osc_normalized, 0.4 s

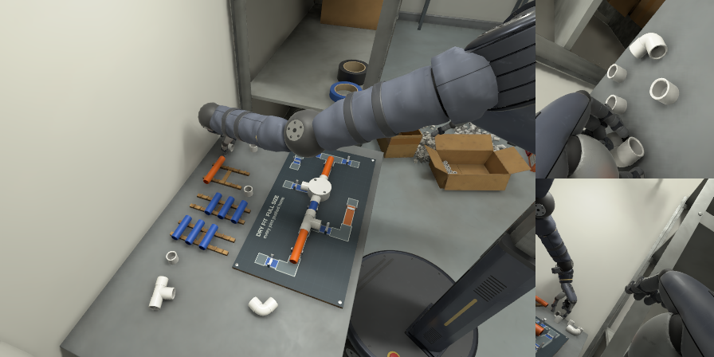R 259 -102 152, 61 61 -50, 36 35 86, 96, tips 15 -12 123, 21 106 124, 4 106 125, -13 107 122, -28 104 102. L 664 346 20, 18 10 -98, -48 88 0, 23, tips 15 -20 124, 15 -73 126, 6 -43 74, -10 -40 66, -22 -40 59. Camera -36 718 700, 54 -41 -73, -61 -79 -1

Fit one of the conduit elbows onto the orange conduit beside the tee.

[0.000, 0.000, 0.000, 0.000, 0.000, 0.000, -1.00, 0.000, 0.000, 0.000, 0.000, 0.000, 0.000, 0.000, 0.000, 0.000, 0.000, 0.000, 0.000, 0.000, 0.000, 0.000, 0.000, 0.000, 0.000, 0.000, 0.000, 0.000, 0.76, 0.000, -0.032, 0.000, 0.001, 0.048, 0.001, 0.000, 0.000, 0.000, 0.000, 0.000, 0.000, 0.000, 0.000, 0.000]
